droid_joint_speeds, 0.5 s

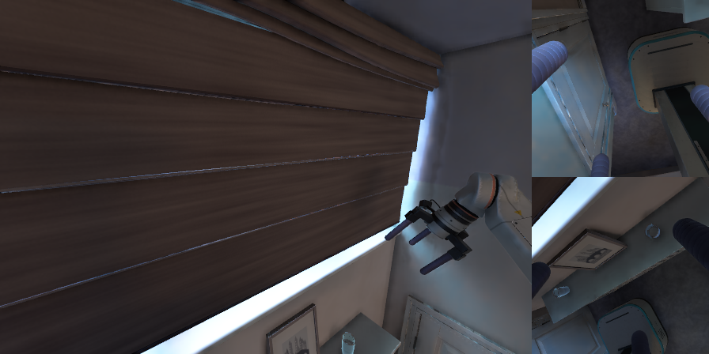R joints 118 112 106 92 53 131 -74, 355 -721 1264, 53 16 -84, 20 -98 -6, 116. L joints 170 4 1 144 -2 -31 17, 368 240 1038, -1 0 -100, 0 -100 0, 116. Torso joints 801. Head -34 13. Camera 129 -56 1613, 81 -55 -22, -56 -83 0

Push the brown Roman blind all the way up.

[0.62, 0.12, -0.62, 0.30, 0.46, -0.82, 0.65, 0.84, 0.00, 0.00, 0.00, 0.00, 0.00, 0.00, 0.00, 0.00, 0.000, 0.00, 0.00]
